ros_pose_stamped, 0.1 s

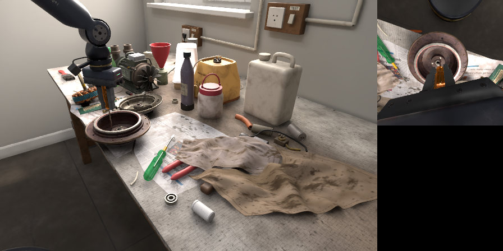R 550 32 133, 0 0 -100, -58 82 0, 19. Base. Camera 348 -702 461, 50 71 -49, 82 -58 0
pose: {position: {x: 0.5503, y: 0.0316, z: 0.1325}, orientation: {x: 0.303, y: -0.953, z: 0.001, w: 0.001}}
gripper: {position: 0.0191}
base: {forward: 0.0000, left: 0.0000, turn_left: 0.000}

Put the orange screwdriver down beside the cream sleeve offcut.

pose: {position: {x: 0.5510, y: 0.0321, z: 0.1318}, orientation: {x: 0.512, y: -0.859, z: 0.002, w: 0.001}}
gripper: {position: 0.0001}
base: {forward: 0.0001, left: 0.0000, turn_left: 0.000}
